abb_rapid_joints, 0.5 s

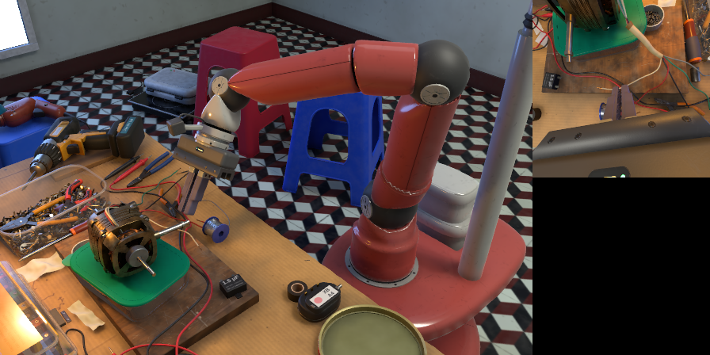R joints 113 -23 62 119 59 64 95, 457 -155 73, 58 11 -81, 20 -98 1, 4. Torso joints 131. Camera 846 532 673, -53 -63 -57, -76 65 -2
MoveAbsJ [113.0,-22.7,62.4,119.5,58.8,64.2,94.9], vmax, fine, tool0;
g_MoveTo 4.0;
Set_torso [130.6];

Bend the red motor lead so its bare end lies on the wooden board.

MoveAbsJ [119.1,-6.2,73.9,114.5,45.4,66.2,83.9], vmax, fine, tool0;
g_MoveTo 10.0;
